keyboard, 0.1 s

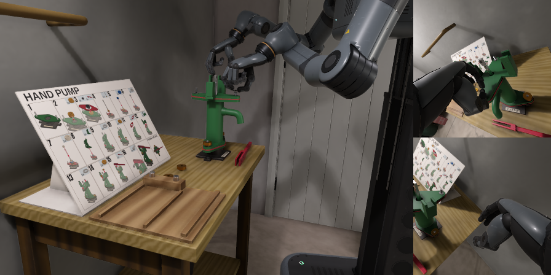R 54 61 1212, 0 99 -17, -100 0 1, 38, tips 17 19 123, 26 74 125, 6 74 125, -13 40 66. L 91 111 986, -20 98 1, 95 19 26, 3, tips 18 -31 108, 25 -56 109, 6 -45 63, -14 -43 56. Base. Camera 326, 0 26 97, 100 -1 0

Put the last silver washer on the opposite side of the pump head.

L> f3 i1 l3 x3
